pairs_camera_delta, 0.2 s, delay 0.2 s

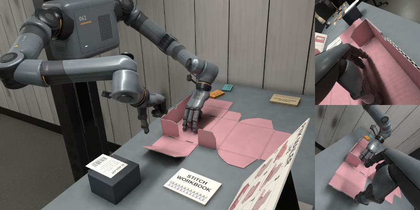R -12 54 974, 17 83 54, 53 -53 66, 48, tips 17 3 124, 28 92 126, 6 44 75, -13 40 67. L 153 70 1241, 7 90 42, 55 -39 74, 88, tips 16 9 122, 29 -106 123, 6 -85 126, -18 -107 121. Base. Camera 627, -8 -90 -43

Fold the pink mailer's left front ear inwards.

R: position x=+39 y=-36 z=+68 rotation rx=-3.7 ry=-1.1 rz=+2.0 grip=-15 thumb thumb_x=+0 thumb_y=+16 thumb_z=-1 index index_x=+0 index_y=-10 index_z=-1 middle middle_x=+0 middle_y=+0 middle_z=-1 ring ring_x=+0 ring_y=+0 ring_z=-1 | L: position x=-1 y=-56 z=-17 rotation rx=+1.4 ry=-1.7 rz=-1.6 grip=-7 thumb thumb_x=+0 thumb_y=-7 thumb_z=+2 index index_x=-1 index_y=+9 index_z=+2 middle middle_x=+0 middle_y=-10 middle_z=-1 ring ring_x=+1 ring_y=+8 ring_z=+0 | base forward=+0 left=+0 turn_left=+0.1
